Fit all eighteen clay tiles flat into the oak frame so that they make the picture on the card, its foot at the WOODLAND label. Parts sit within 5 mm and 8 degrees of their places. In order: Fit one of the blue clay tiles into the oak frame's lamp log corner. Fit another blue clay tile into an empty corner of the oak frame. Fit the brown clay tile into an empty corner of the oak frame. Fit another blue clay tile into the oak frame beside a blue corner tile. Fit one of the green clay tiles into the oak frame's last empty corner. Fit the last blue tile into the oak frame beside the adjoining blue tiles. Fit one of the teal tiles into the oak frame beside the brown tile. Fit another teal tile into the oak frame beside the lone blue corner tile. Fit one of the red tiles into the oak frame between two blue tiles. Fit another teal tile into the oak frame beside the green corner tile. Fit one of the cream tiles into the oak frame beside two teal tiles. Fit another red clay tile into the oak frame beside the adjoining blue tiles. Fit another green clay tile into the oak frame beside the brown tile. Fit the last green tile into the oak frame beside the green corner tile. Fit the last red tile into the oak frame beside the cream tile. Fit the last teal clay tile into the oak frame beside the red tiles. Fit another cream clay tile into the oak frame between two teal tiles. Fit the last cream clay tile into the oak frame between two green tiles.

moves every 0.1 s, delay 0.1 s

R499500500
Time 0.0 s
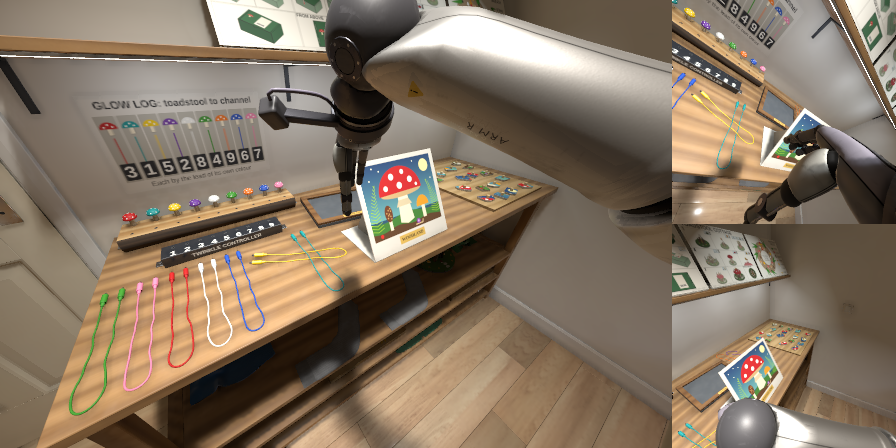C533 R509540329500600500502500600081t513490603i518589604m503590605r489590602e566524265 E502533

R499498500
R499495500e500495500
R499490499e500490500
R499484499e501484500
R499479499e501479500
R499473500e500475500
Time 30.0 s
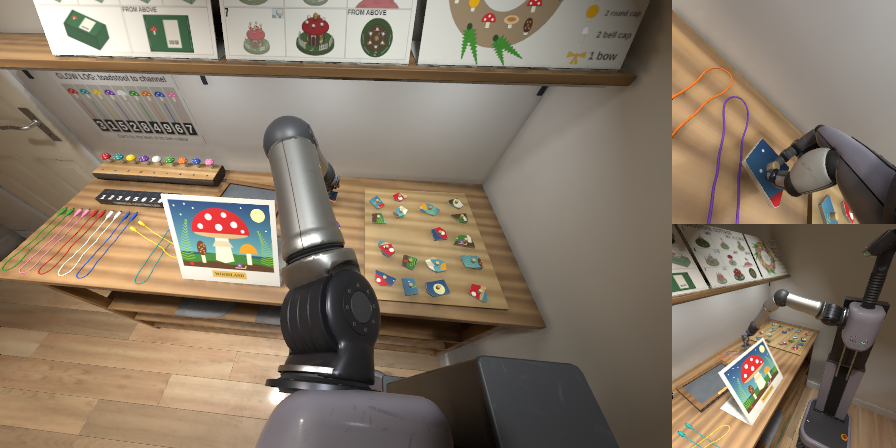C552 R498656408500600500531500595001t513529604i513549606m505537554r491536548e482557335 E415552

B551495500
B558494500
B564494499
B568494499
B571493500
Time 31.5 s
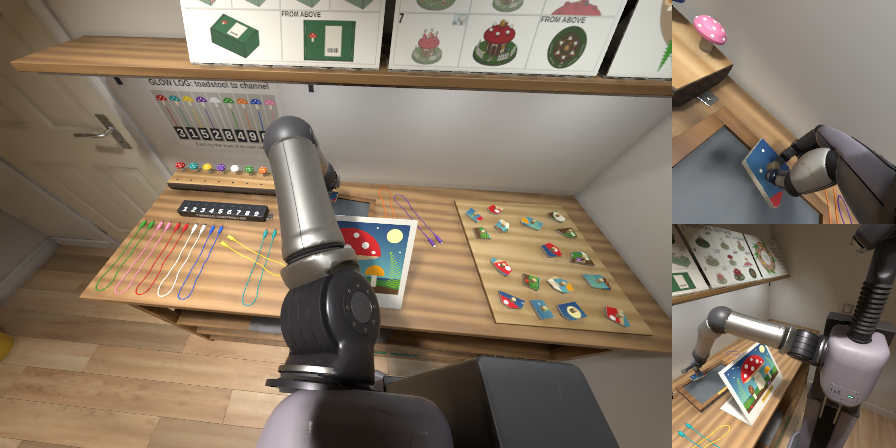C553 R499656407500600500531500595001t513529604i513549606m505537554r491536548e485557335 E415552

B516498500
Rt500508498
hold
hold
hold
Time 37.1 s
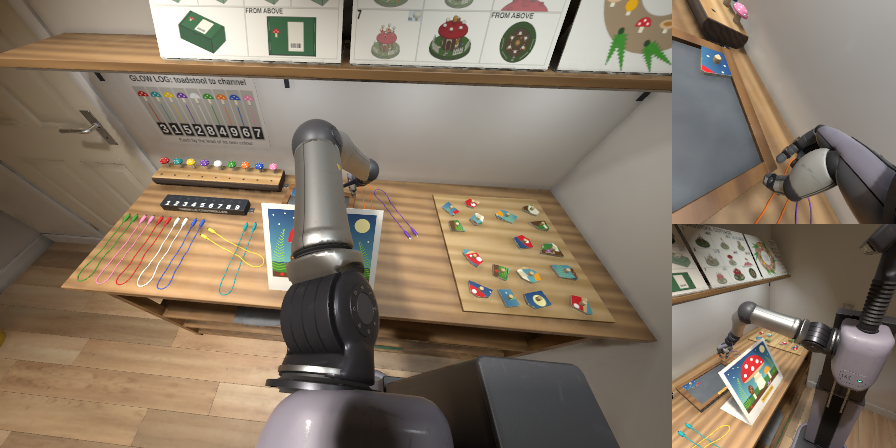C553 R520653406500600500478500598009t513524605i512555605m506536562r491534555e497560337 E415552

B431517500
B429518500
B427518500
B426519500
B425518501
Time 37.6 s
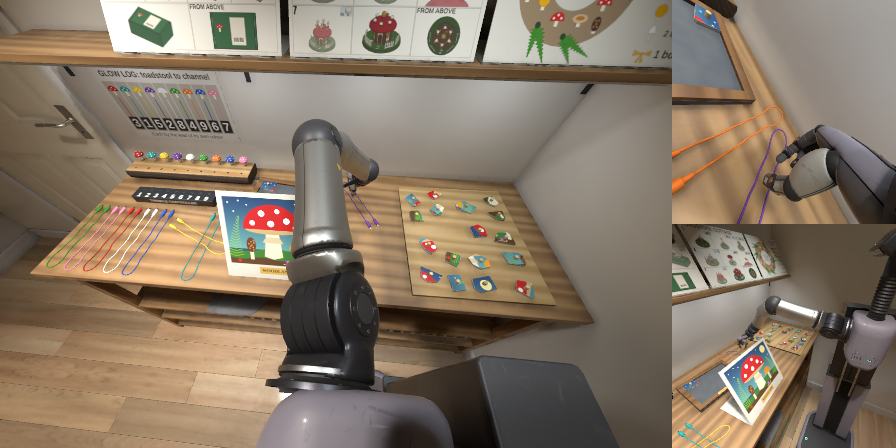C553 R519653406500600500478500598009t513524605i512555605m506536562r491534555e496560337 E415552

B426518501
B427518500
B430518500
B433517500
B436516500
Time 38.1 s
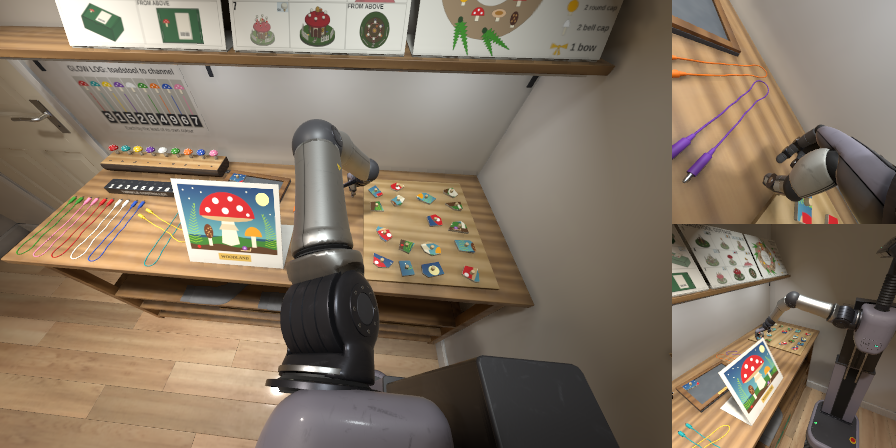C553 R519653406500600500478500598009t513524605i512555605m506536562r491534555e496560338 E415552

B440515500
B445513500
B451512500
B457510500
B464509500
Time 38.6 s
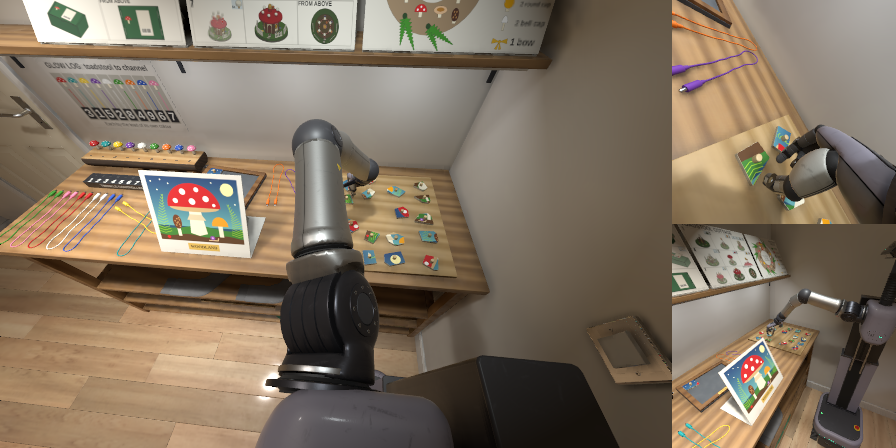C553 R519654406500600500478500598009t513524605i512555605m506536562r491534555e495560338 E415552

B471507500
B478506500
B486504500
B493502500
hold
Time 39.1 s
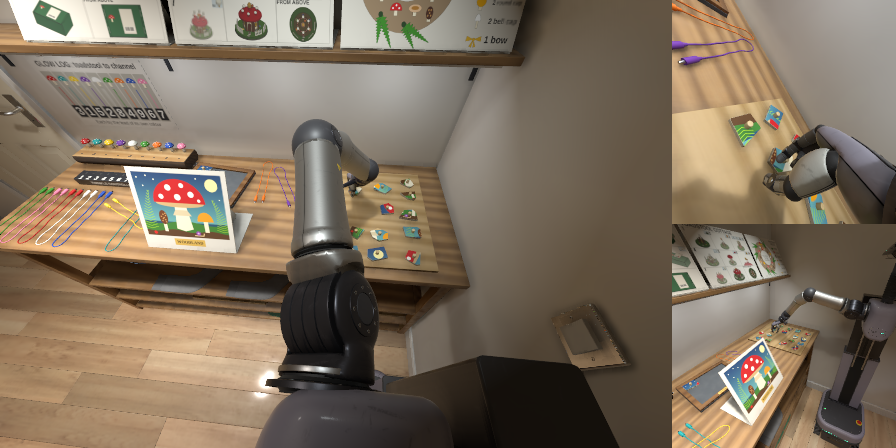C553 R519653406500600500478500598009t513524605i512555605m506536562r491534555e495560338 E415552

hold
hold
hold
hold
R500501498
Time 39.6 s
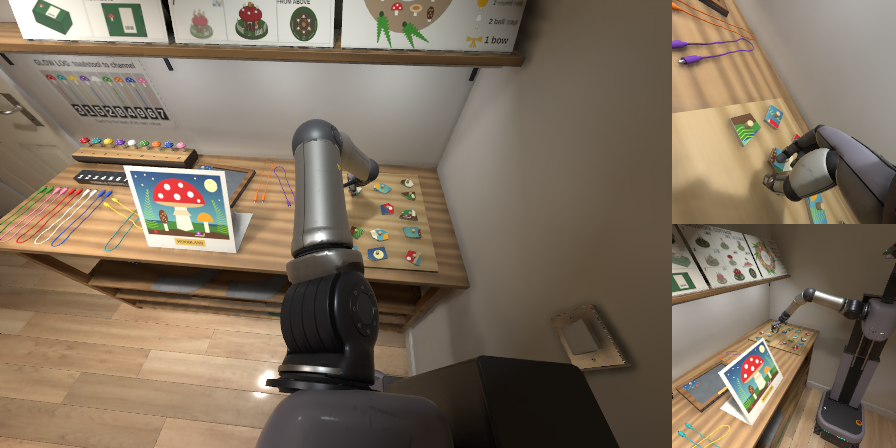C553 R519653406500600500478500598009t513524605i512555605m506536562r491534555e496560337 E415552

R501502493500499500500
R504503484500497500500
R509501468500494500500
R514500453500491500500
R520500437500488500500
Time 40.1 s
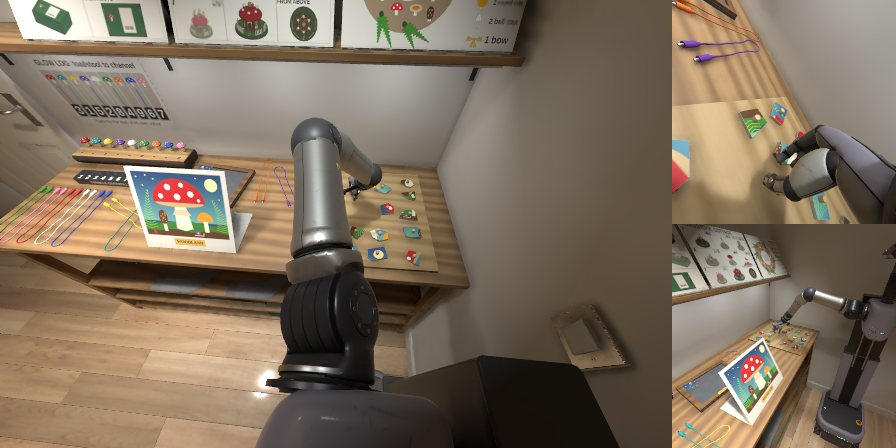C553 R522655397500600500473500596009t513524605i512555605m506536562r491534555e495558337 E415552

R523500427500486500500
R526501421500485500500
R526501420500485500500
R526503420500485500500e513510504
R524505423500486500500
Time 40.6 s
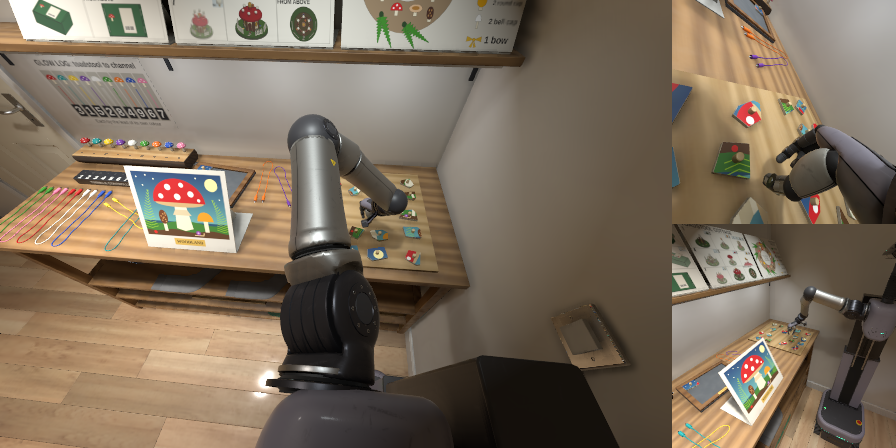C553 R533655367500600501454500589009t513524605i512555605m506536562r491534555e495559337 E415552

R520508434499488501500
R516510447499490500500
R510511466
R505511481500496500500
R501508492
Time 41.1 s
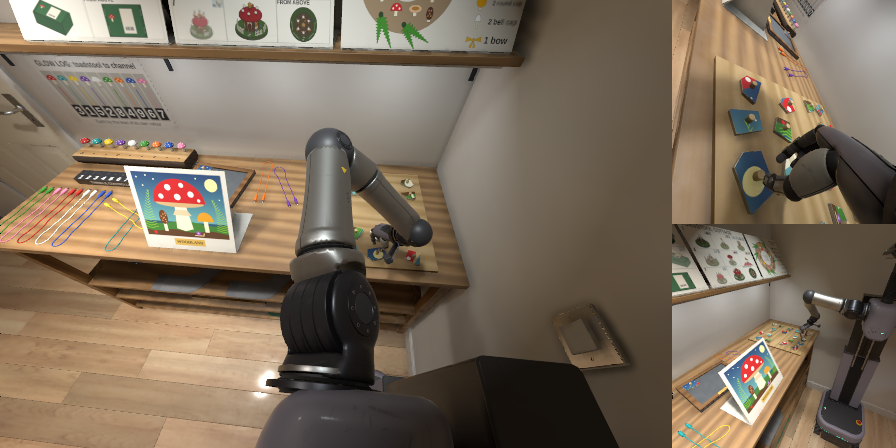C553 R539659347500600500443500582009t513524605i512555605m506536562r491534555e502566339 E415552

hold
hold
R499499499
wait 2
R500504499
R500508499499500500500t500504500i501496500
R500511499t500505500i501495500
